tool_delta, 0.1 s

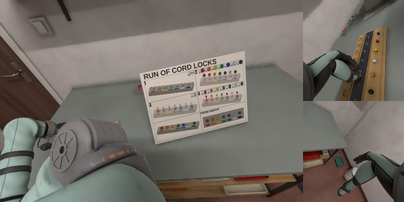R 408 239 -81, 0 100 0, 88 0 47, 81, tips 13 -10 103, 18 89 104, 3 90 105. L -399 478 324, 0 100 0, -49 0 -87, 13, tips 13 -27 104, 20 -52 105, 5 -52 105. Base. Head 62 39. Camera 517, -9 68 73, 99 13 0

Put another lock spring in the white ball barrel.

R500500500t500500500i500500500 L500499510499500500500t500500500i500500500m500501501 B500500500 E500500
